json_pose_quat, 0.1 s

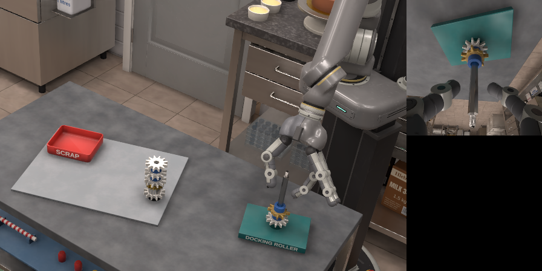R 515 225 150, 43 18 -88, -38 93 0, 41, tips 0 -34 176, 30 121 161, 0 31 178, -30 124 158. Camera 1533 1015 1154, -56 -60 -57, -78 62 10
{"arm": {"position": [0.515, 0.225, 0.150], "rotation": [0.237, -0.186, 0.952, 0.046], "gripper": 0.041, "thumb": [0.000, -0.034, 0.176], "index": [0.030, 0.121, 0.161], "middle": [0.000, 0.031, 0.178], "ring": [-0.030, 0.124, 0.158]}}

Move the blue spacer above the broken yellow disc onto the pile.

{"arm": {"position": [0.514, 0.224, 0.137], "rotation": [0.239, -0.186, 0.952, 0.048], "gripper": 0.042, "thumb": [0.000, -0.033, 0.175], "index": [0.030, 0.125, 0.157], "middle": [0.000, 0.032, 0.178], "ring": [-0.030, 0.125, 0.157]}}
